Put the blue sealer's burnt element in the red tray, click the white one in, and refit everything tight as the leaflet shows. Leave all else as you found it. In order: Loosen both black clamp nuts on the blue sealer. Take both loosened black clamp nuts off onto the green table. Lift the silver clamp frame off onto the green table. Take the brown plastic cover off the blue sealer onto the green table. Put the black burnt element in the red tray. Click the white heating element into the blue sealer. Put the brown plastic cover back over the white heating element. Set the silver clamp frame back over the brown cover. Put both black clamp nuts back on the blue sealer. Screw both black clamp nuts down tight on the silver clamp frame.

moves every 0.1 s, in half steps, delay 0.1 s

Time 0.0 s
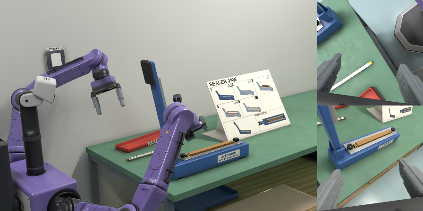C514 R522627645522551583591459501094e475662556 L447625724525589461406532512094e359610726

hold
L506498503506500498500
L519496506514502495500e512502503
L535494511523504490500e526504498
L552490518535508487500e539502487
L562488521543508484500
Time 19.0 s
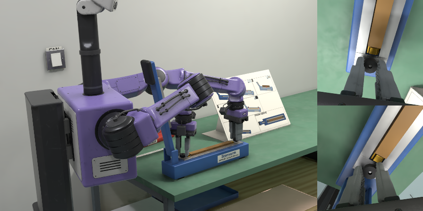C514 R516664690495600495600505496022e524583613 L574664730501600500425500567022e493594712

R500502500509358509500 L500502500498356502500
R500502500509358509500 L500502498500358502500
R500502500509358509500 L500502500500358500500
R500502500509358507500 L500502500500358500500
R500502500509366507500e502502500 L500502500500364502500
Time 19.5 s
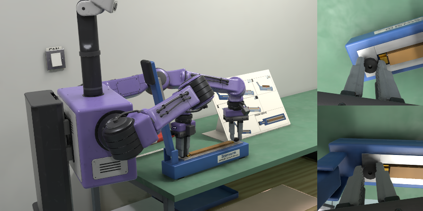C514 R516664690494600496551507585022e526584612 L574664730500600500406500466022e494593710

R500502500504404506500 L500502500500404502500
R500502500502450504500
L500502500500484500500
hold
hold
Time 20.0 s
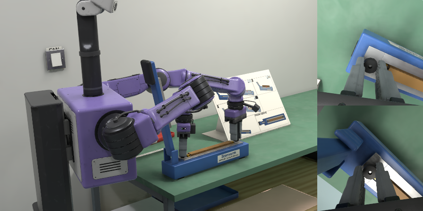C514 R516664690494600495501505600022e526584612 L574664730500600500436500423022e494593709

hold
R500502500498548498514 L500502500500548500515
R500502500494596497510 L500502500500596500510e495506512
R500502500492632495500 L502500500500630500500
R500500500491640493500 L500498500500640500500
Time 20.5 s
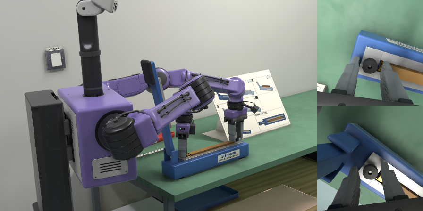C514 R516664690493600496533506594032e526584612 L574664730500600500414500448032e493594710

R500500498491642493500 L500498500500642500500
R500500498491642493500e494490502 L500500500500642500500
R500500500492642495500 L500500500500642500500
R500500500492642495500 L500500500500642498500
R500500500492642495500 L500500500500644498500
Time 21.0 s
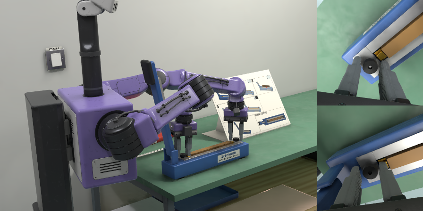C514 R516664690494600496598507516032e525583612 L574664730500600500413500550032e493595712

R500500500491642493500 L500500500500644500500
R500500500491642493500e492490505 L500500498500642500500
R500498500491642493500 L500500500500642500500
R500498500492642495500 L498500500500642500500
R500500500492642495500 L500500500500642500500
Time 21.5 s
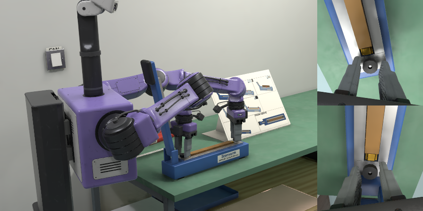C514 R516664690494600496561500421032e524581613 L574664730500600500502500600032e493596713

R500500500492642495500 L500500498500642500500
R500500500490642495500e488488505 L500500498500642500500e495510510
R500500500490642495500 L500498500500642498500
R500500500489642493500 L500498502500642498500
R498500500491642493500 L500500500500644498500
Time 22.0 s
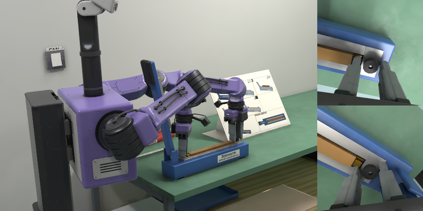C514 R516664690493600496460493408032e522579614 L574664730500600499589500546032e492598715

R500500498491642493500 L500500500502644500500
R500500498491642493500 L500500500502642500500
R500500498492634495500e486484505 L500500500500634500500
R500500500494596497500 L500500500500594498500
L500500500500550498500
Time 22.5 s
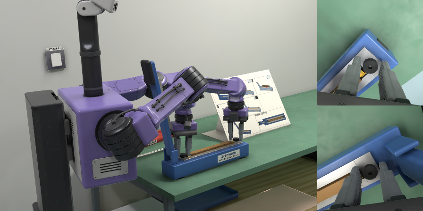C514 R516664690494600496401493488032e520576615 L574664730500600500584500446032e492599716

hold
hold
hold
R500500500504454502481 L500500500500452500481
R500500500506406503500 L500500500500404502500
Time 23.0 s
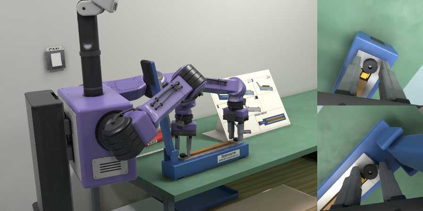C514 R516664690494600496400494501032e519576615 L574664730501600500576500436032e491598716

R500500500508370505500 L500500500500370502500
R500500500509360507500 L500500500500360502500e501502494
R500500500509358507500 L500500500500358500500
R500498500508358505500 L500500500500356500500
R500500500508358505500 L500500500500356500500
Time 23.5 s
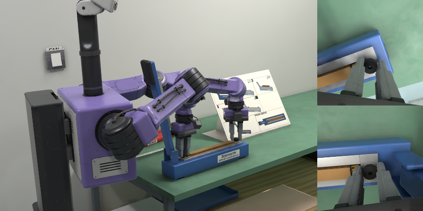C514 R516664690494600496443493418022e522579614 L574664730500600500596500527022e492597715

R500500500509358507500 L500500500500358500500
R500500500509358507500 L500500500500358500500
R500500500511358507500e504504496 L500500500500358500500
R500500500511358507500 L500500500500358500500
R500500500511358507500 L500500500500356500500
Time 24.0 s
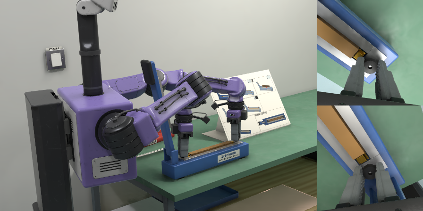C514 R516664690494600495534497406022e523581613 L574664730500600500533500594022e492596714

R500498500511358507500 L500500500498356500500
R500498500511358509500 L500500500498356500500
R500500500509358509500 L500500500500358500500
R500500500509358509500 L500500500500358500500
R500500500509358509500 L500500500500358500500
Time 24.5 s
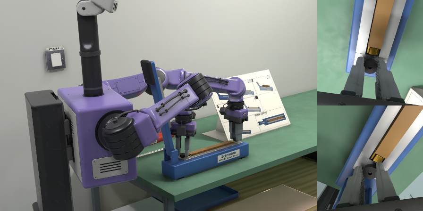C514 R516664690495600495600505496022e525583613 L574664730500600500425500566022e493594712

R500500500509358509500 L500500500500358500500
R500500500509358509500e504502498 L500500500500358500500e502500496
R500500500509358509500 L500500500500358502500
R500500500509358509500 L500500500498358500500
R500500500509364507500 L500500500500364500500
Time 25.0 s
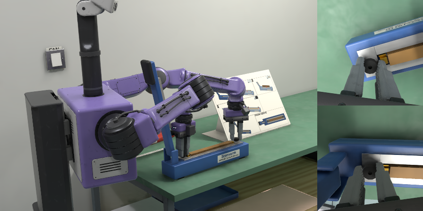C514 R516664690494600496552507585022e525584612 L574664730500600500406500466022e494594710

R500500500506404505500 L500500500500404500500
L500500500500450500500
hold
R500500500500496500500
hold
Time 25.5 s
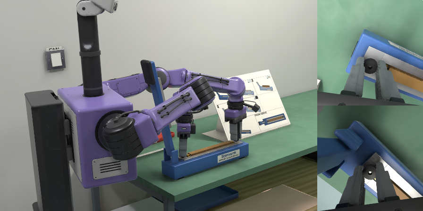C514 R516664690494600496502504600022e526585612 L574664730500600500436500423022e494593710

hold
R500500500498548498515 L500500500500548500514
R500500500494596495510 L500500500500596500510
R500500500492630495500e496492502 L500500500500630500500
R500500500491638493500 L500500500500640500500
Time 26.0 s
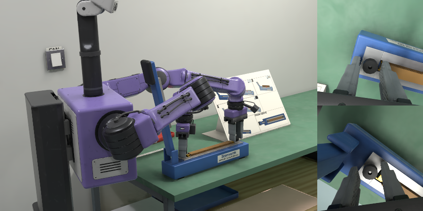C514 R516664690494600496534506594032e526584612 L574664730500600500414500449032e494593710

R500498500491642493500 L500500500500642500500
R500500498491642493500 L500500498500642500500
R500500500492642495500 L498500500500642500500
R500500500492642495500 L498500500500642500500e495508514
R500500500492642495500e492488503 L500500500500642500500
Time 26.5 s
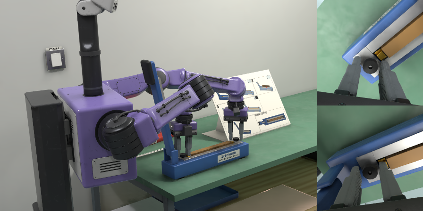C514 R516664690494600496598507516032e525583612 L574664730500600500413500550032e493594712

R500500500491642493500 L500500500500642500500
R498500500491642493500 L500498500500642500500
R500498500491642493500 L500500498500642500500
R500500498492642495500 L500500498500644500500
R500500498492642495500 L500500500500644498500
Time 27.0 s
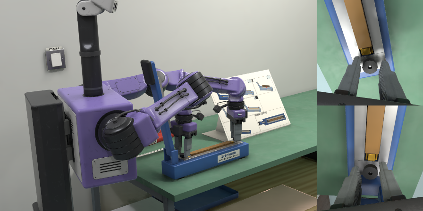C514 R516664690494600496561501421032e524581613 L574664730500600500502500600032e493596713

R500500500492642495500 L500498500500642498500
R500498500490642495500 L500498500500642498500
R500498500490642495500e489488507 L500500500500642500500
R500500500489642493500 L500500500502642500500
R500500500491642493500 L500500498500642500500
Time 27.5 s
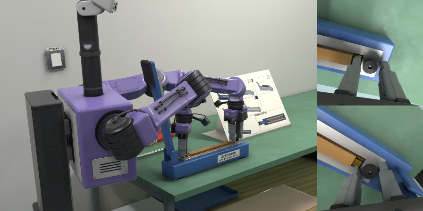C514 R516664690493600496460493408032e522579614 L574663730500600500589500546032e492597714

R498500500491642493500 L500500500500642500500
R500500498491642493500 L500500500500642500500e497512506
R500500500492634495500 L500500500500634498500
R500500500494596497500 L500500500500596498500
R500500500
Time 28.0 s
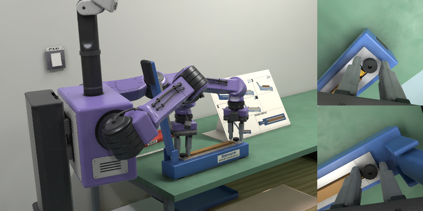C514 R516664690494600496402493479032e521577614 L574664730500600500589500454032e492599715

hold
hold
hold
R500500500504452502481 L500498500500452500481
R500500500506406503500 L500498502500406500500
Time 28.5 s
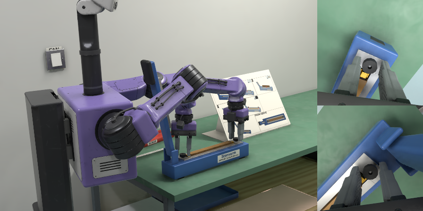C514 R516664690494600496400494500031e520577615 L574664730500600500578500437032e491599716

R500500500508370505500 L500498500500370500500
R500500500509360507500 L500498500500360500500
R500500500509358507500 L500498500500358502500
R500500500509358507500e506510496 L500498500500358502500
R500500500509358507500 L500498500500358502500
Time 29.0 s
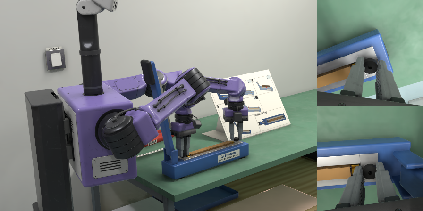C514 R516664690494600495443493418022e523579614 L574664730500600500596500527023e492597715

R500500500509358507500 L500498500500356500500
R500500500509358507500 L500500500500356500500
R500500500511358507500 L500500500500356500500
R500500500511358507500 L500500500500358500500
R500500500511358507500e506504496 L500500500500358500500e502500496
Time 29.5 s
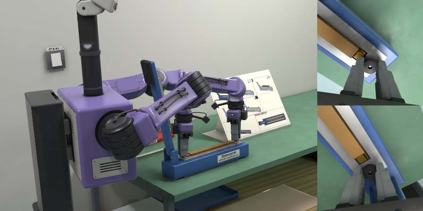C514 R516664690494600495544498410022e524582613 L574664730500600500522500598023e492595713

R500500500511358507500 L500500500500358500500
R500500500511358509500 L500500500500358500500
R500500500511358509500 L500500500500358500500
R500500500509358509500 L500500500498358500500
R500500500509358509500 L500500500498356500500
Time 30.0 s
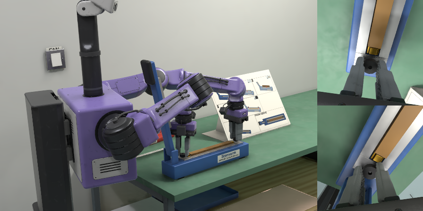C514 R516664690495600495599505485022e525583613 L574664730500600500433500574023e493595712

R500500500509358509500 L500500500500356500500
R500500500509358509500e504502496 L500500500500358502500
R500500500509358509500 L500500500500358502500
R500500500509358507500 L500500500500358502500
R500500500507364507500 L500500500500366500500
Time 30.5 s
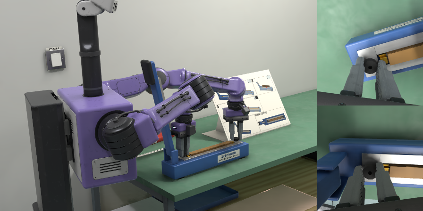C514 R516664690494600496560507579022e525584612 L574663730500600500403500476023e494594710

R500500500504404506500 L500500500500404500500
hold
R500500500502484502500
hold
hold
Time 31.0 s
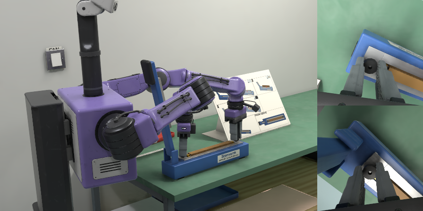C514 R516664690494600495501505600022e526585612 L574663730500600500436500423023e494593709

R500500500498548498515 L500500500500546500514
R500500500494594495510 L500500500500594500509e497506510
R500500500491630493500 L500500500500630500500
R500500500491640493500 L500498500500640500500
R498500500491642493500e494490500 L500500500500642500500
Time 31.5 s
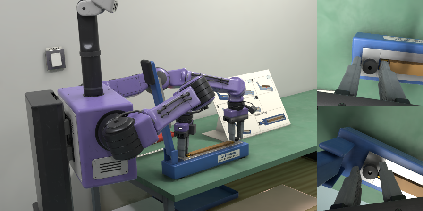C514 R516664690494600495553507585032e526584612 L574663730500600500405500467032e493594711

R500500498492642495500 L500500498500642500500
R500498500492642495500 L500500500500642500500
R500500500491642493500 L498498500500642498500
R500500500491642493500 L500500500500644498500
R500500500491642493500e494490502 L500498500500644500500
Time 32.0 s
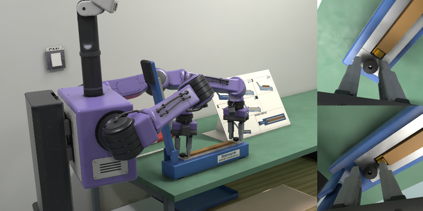C514 R516664690493600496600507505032e525583612 L574663730500600500419500559032e493595712

R500498500491642493500 L500500500500642500500
R500498500492642495500 L500500500500642500500
R500500500492642495500 L500500500500642500500
R500500500492642495500 L500500500500642500500e495510510
R500500500491642493500 L500500500500642500500
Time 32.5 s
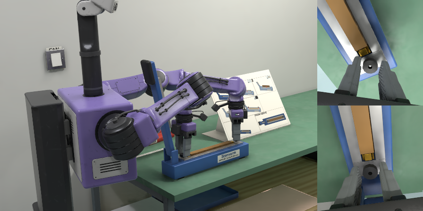C514 R516664690493600496543499410032e524581613 L574663730500600500524500597032e493596713

R500500500489642493500 L500500500500642498500
R498500498489642493500e486490505 L498500500500642498500
R500500498492642495500 L500500498500642498500
R500500498492642495500 L500498500500642500500
R500498500492642495500 L500498500502642500500
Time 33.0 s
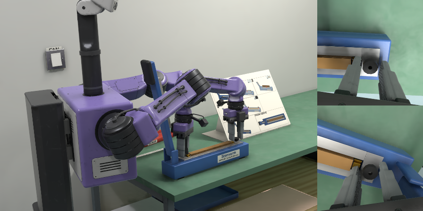C514 R516664690494600496442493419032e522579613 L574664730500600499597500526032e492598715

R500500500491642493500 L500500500500644498500
R500500500491634493500e487486507 L500500500500636498500
R498500500494594497500 L500500500500596500500
R500498500496550498500
L500500498500516500500
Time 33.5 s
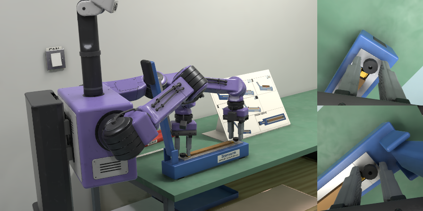C514 R516664690494600496400494498032e520577614 L574663731500600500579500438032e492599716

hold
hold
hold
R498500500504452502481 L500500500500452500481
R500500500506404505500 L502500500500404500500
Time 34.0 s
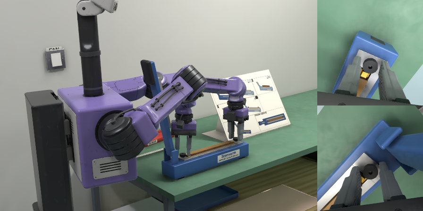C514 R516664690494600495400494500032e520577614 L574663730500600500577500437031e492599716

R500500500508370505500 L500500500500370500500
R500500500509360507500 L500500500500360502500
R500500500509358507500e508508495 L500500500500358502500
R500500500509358507500 L500500500500356502500
R500500500509358507500 L500500500500356502500
